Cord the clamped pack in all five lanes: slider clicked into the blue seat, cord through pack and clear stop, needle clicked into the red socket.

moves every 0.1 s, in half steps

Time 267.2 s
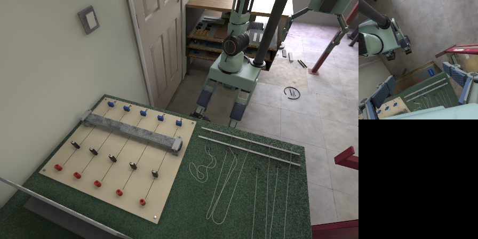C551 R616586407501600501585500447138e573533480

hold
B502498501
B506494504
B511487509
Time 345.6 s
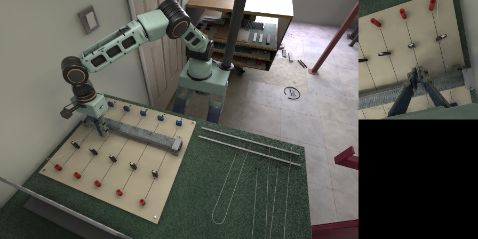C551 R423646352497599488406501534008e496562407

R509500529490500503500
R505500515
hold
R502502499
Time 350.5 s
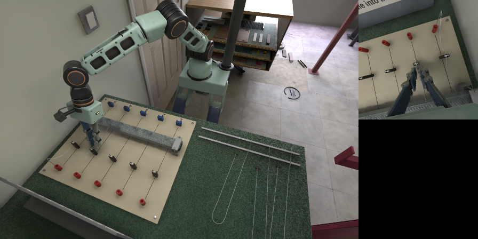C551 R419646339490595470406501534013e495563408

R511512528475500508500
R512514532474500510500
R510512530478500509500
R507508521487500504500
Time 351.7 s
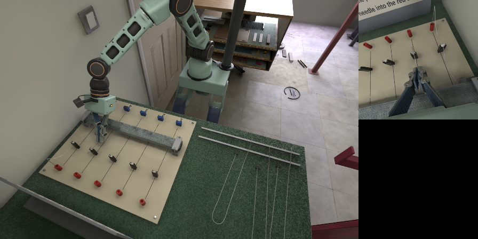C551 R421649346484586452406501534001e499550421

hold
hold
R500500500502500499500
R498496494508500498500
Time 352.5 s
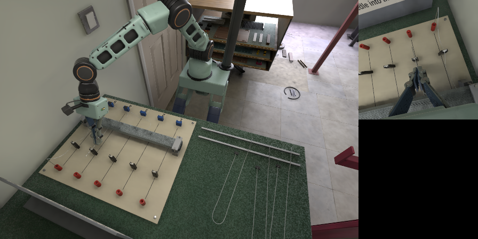C551 R420647342489594467406501533000e498557413

R492494473515500495500
R493498479508500498500
R496500487
hold
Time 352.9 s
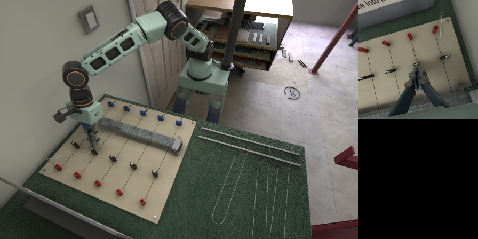C551 R418646338491596472406501533000e495563407

R499500498
hold
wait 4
R500500500500500500510
R500500500500500500507
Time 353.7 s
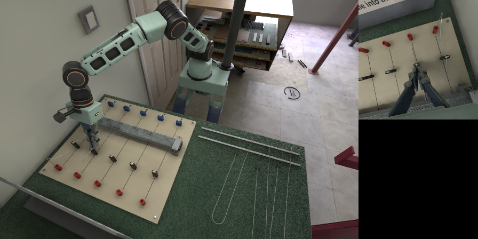C551 R418646338491596472406501533008e495563407

hold
hold
R500498500
R502488506
R504474511
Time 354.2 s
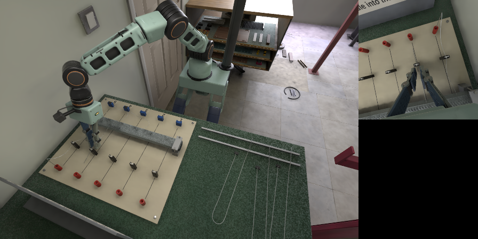C551 R418645338491596472406501533013e495563408

R504462511496500501500
R501462504489500504500
R495474485473500508500
R489492466460500513500
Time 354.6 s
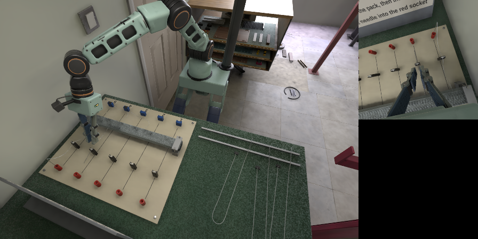C551 R419638338488592462406501533013e497556413

R485510461462500512500
R486522462472500511500
R488532470485500507500
R493536479494500502500
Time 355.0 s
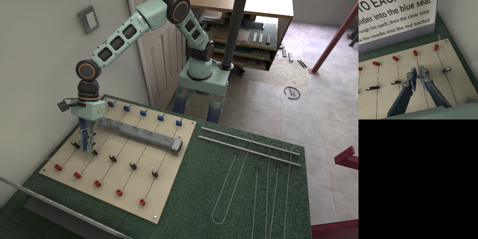C551 R416642330481581445406501533013e496555417

R496528487
R498514492
hold
R500500500500500500487
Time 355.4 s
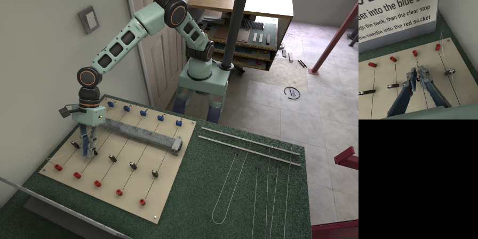C551 R415646329481581444406501533013e494557415

R500500500
hold
hold
hold
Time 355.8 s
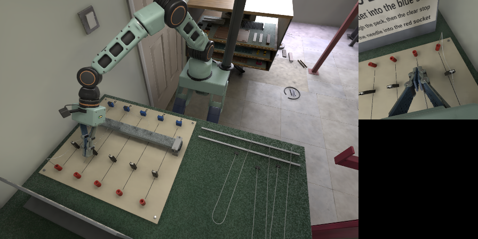C551 R415646329481581444406501533001e494557415

hold
hold
hold
R498500492492500502500
R495502485487500504500
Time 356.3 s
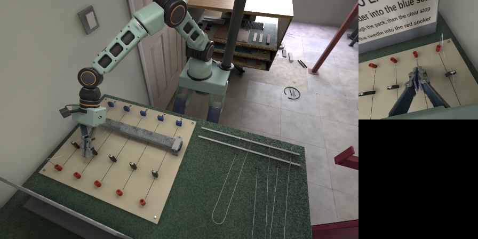C551 R415646328480579442406501533000e493556416

R490502476490500503500
R490504468495498504500
R490502470502488512500
R494498481507474521500
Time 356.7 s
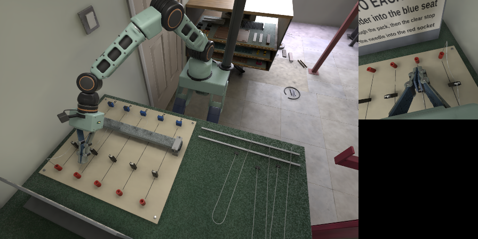C551 R413646322479576439405497530000e491559414

R496490487511456536500
R494486487516440550500
R496484487519430555500
R496484487520428557500
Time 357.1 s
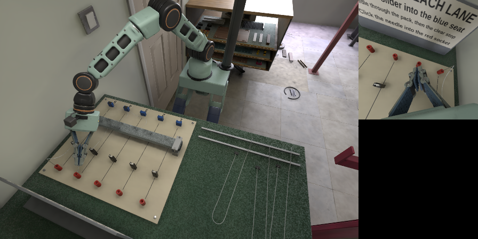C551 R412643319479576439411460481000e489560415

R496486489519426559500
R496488489519426559500
R494488489521426558500
R494490487520428557500
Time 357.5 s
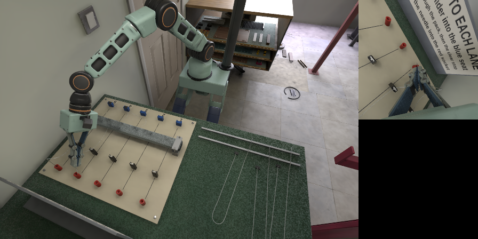C551 R411641316479576439459436435000e485560417

R496492489518428557500
R497494490519428559500
R497494490519426561500
R497494490521426558500
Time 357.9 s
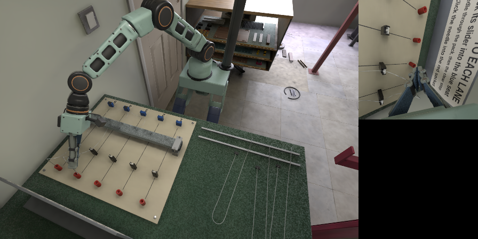C551 R410639314479576438528444422000e482561419

R498496492521428558500
R500496494519428559500
R498498494518430557500
R496498495518436551500
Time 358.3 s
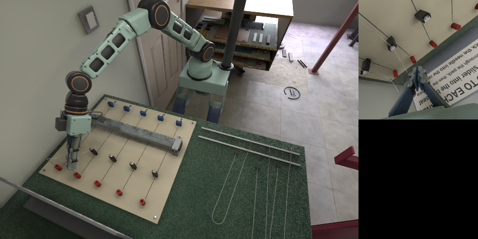C551 R410638312479576438581478446000e479562421

R498500494515448541500
R499500498510462530500
R499504498505478517500
R500508500
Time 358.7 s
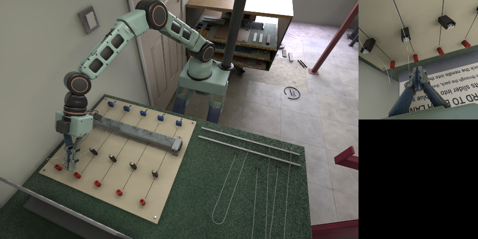C551 R410639312479576438594499467000e476564422

R500506500501498502500
hold
hold
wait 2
R500508500
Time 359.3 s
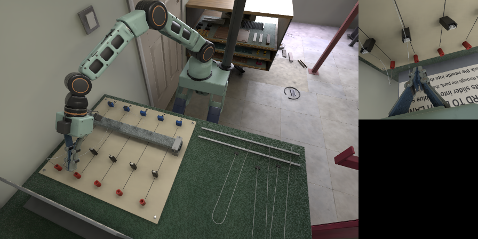C551 R410639312479576438594499467000e476564422

R500516500
R500524500
R500524500
R500522500
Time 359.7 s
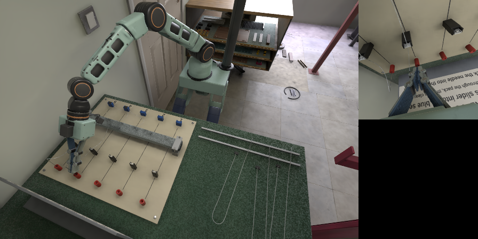C551 R410644312479576438594499467000e475565421

R500516500
hold
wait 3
R500510500
R500514500
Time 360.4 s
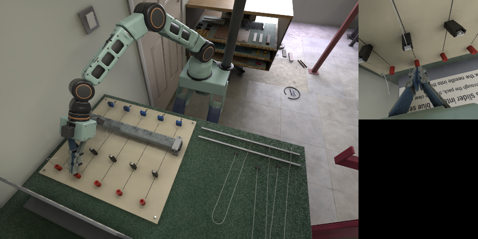C551 R410645312479575438594499467000e474566421

R500518500
R500520500
hold
hold
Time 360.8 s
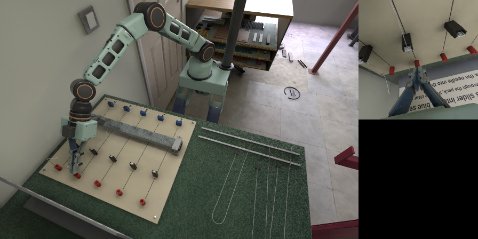C551 R410646312479575437594499467000e474565422

hold
R500524500
R500526500
R499528498
hold
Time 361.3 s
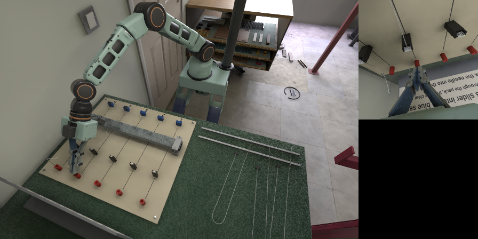C551 R410646312478574437594499467000e474566422

hold
R500532500
R500536500
hold
hold
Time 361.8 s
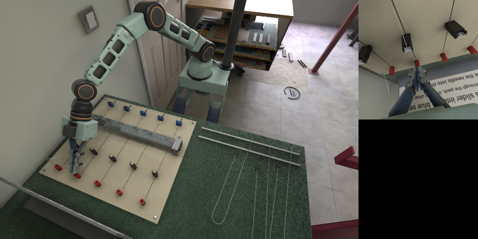C551 R410646312478574436594500467000e474565422

hold
R499542498
R499546498
R500548500
hold
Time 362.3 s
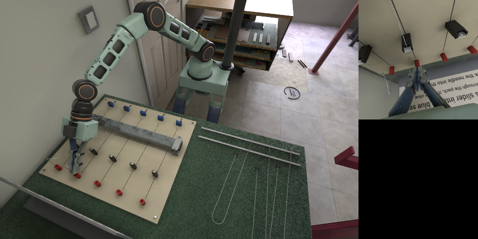C551 R410646312478573436594500467000e474566422

hold
R500536500
R500524500
R500514500
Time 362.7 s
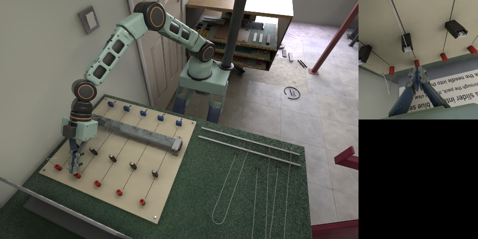C551 R410646312478574436594500467000e474565422

R500506500506500498510
R500504500
hold
hold
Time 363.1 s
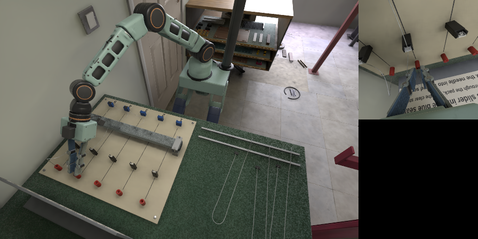C551 R410646312479575438594500467016e474566421

R501498502
R504488511
R507476521
R512466530
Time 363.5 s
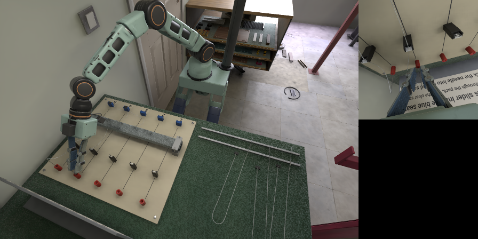C551 R410643314479575438594500467016e476563423

R512468532
R508474525
R504486511
hold
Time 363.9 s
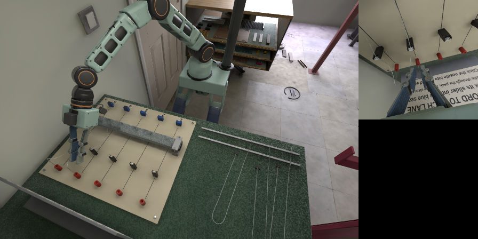C551 R412638319479575438594500467016e478558428

R498500501
hold
hold
hold
R511488501500500500509
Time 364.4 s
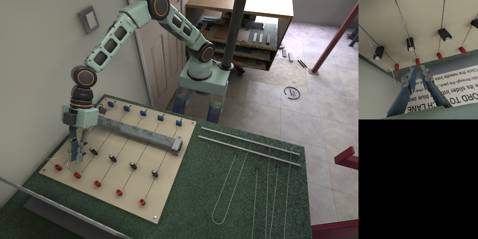C551 R412638319479576438594500467016e478558428

R527474504502500499500
R559474507508502498500
R588486508513502494500
R609494507517502493500
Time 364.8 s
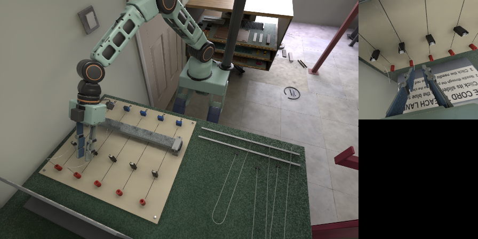C551 R424634320480579442594499466025e487552428

R609498512517504495500
R613500512517504493500
R611500511517504493500
R611500511517504493500
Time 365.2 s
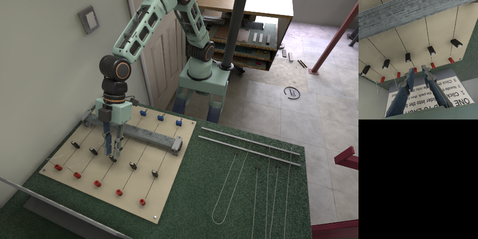C551 R448633323482586452593499464025e501545428

R612500510517502493500
R611500511517502493500
R611500511518504492500
R613500512518504492500
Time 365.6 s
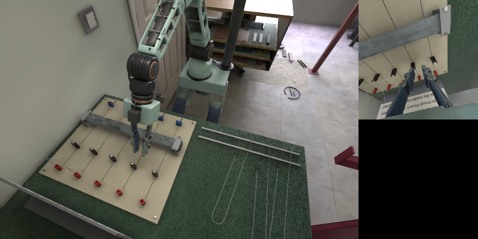C551 R472633326486592463592498461025e512542429

R609500512517502493500
R611500511517502493500
R611500511517502493500
R611500511517504493500
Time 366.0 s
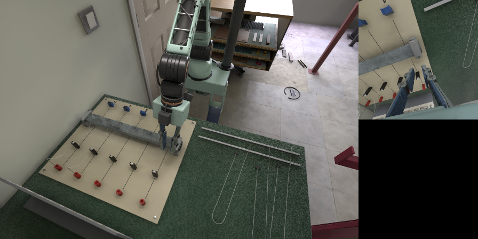C551 R496633328490596475591499459025e519541428

R611498511516504491500
R612500510516502491500
R611500511517502493500
R611500511515504493500
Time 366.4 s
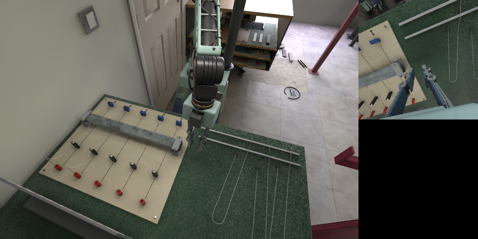C551 R520633331495599487590499457025e524543425

R611502511515504493500
R611514511515502493500
R604528511513502494500
R593546510509502495500
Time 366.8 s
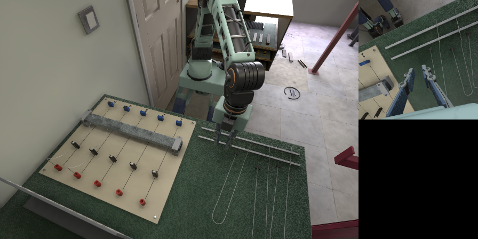C551 R543636334499600498589500454025e530546419

R583558509505500496500
R566560509
R546550506
R524530503
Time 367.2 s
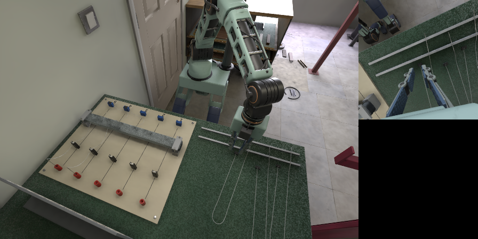C551 R557647335500600500589500454025e535549414

R511516501
hold
R502502499
R500500500
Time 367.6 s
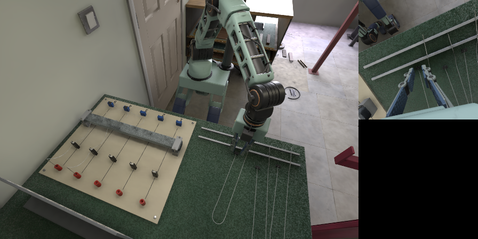C551 R559650335500600500589500454025e536549414

hold
hold
R500514500500502500500
R501526497
R501526497500502500500
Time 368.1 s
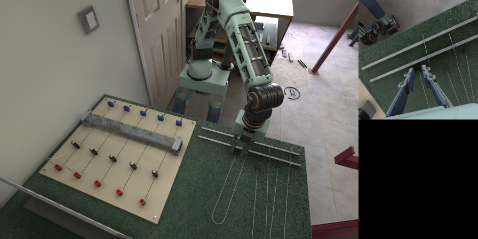C551 R559653335500600500589500454025e536550413

R500516500
R501508502
hold
R500500500
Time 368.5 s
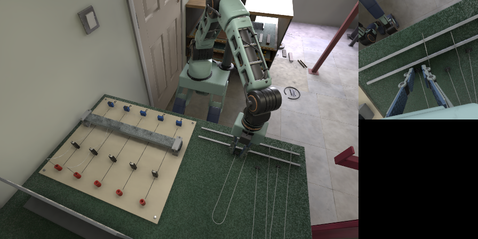C551 R559655335500600500588500453025e536551412

R500500500500500500475
hold
hold
hold
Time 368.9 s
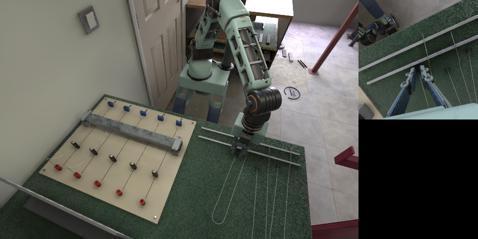C551 R559655335500600500588500453015e536551412

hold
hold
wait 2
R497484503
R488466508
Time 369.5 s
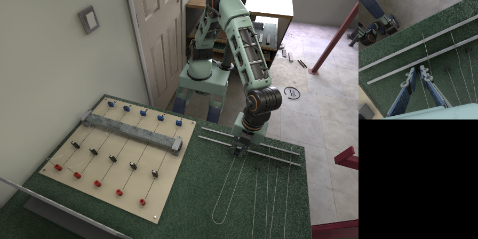C551 R559654336500600500588500453015e536550413

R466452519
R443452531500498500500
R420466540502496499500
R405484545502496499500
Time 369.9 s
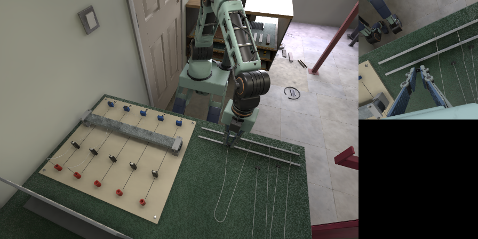C551 R548644342501600499589499454016e531544422

R399496547502496499500
R400498549500496500500
R400498549501494502500
R399496547
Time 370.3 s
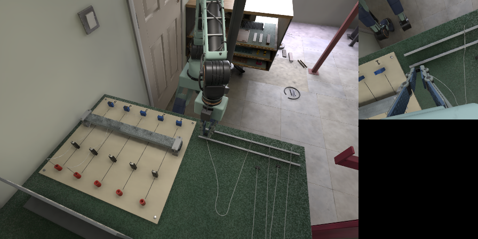C551 R526644352501600499591499458015e525539432

R399496547503496501500
R399496547500494500500
R399496547
R398496549501496502500
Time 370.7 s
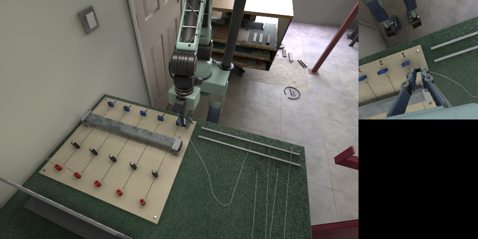C551 R505643362501600499592498461015e521537440

R399496547503496501500
R399496547503496501500
R399496547501496502500
R400496549501494502500
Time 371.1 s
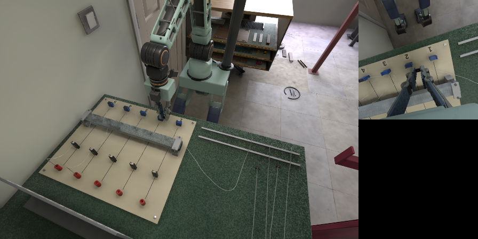C551 R483642372501600499593499463015e517536443

R399498547
R405502543501496502500
R424512537
R445520530
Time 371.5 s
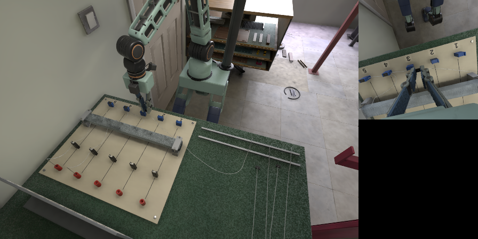C551 R465642380501600499594499466015e512537443

R468518519
R486510509
R496504501
R498502501
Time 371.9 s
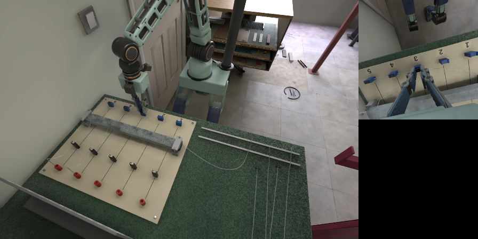C551 R459645384500600499594500466015e511537443

hold
hold
hold
R500504500
R500506500
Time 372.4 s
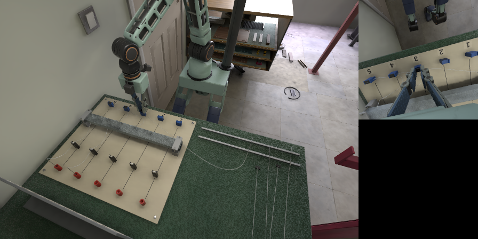C551 R458646384500600499594500466015e511537442

R500508500
R500508500
hold
R500500500500500500510
